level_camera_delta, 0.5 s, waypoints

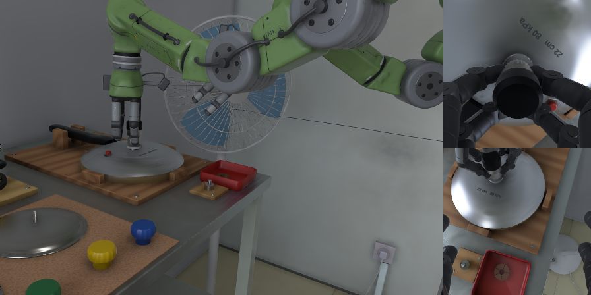R -13 157 866, -63 77 9, 14 0 99, 126, tips 18 -74 146, 18 74 146, -18 74 146, -18 -74 146. L -190 255 841, 0 100 0, 13 -1 -99, 19, tips 19 17 145, 18 -18 145, -18 -5 140, -18 5 140. Base. Camera 321, 2 30 95, 100 -8 0

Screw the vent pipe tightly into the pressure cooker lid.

R501501500500500498500t500500499i500500500m500500500r500501501 L508500516500628500485t499467481i500547467m500531479r500469478 B501500500
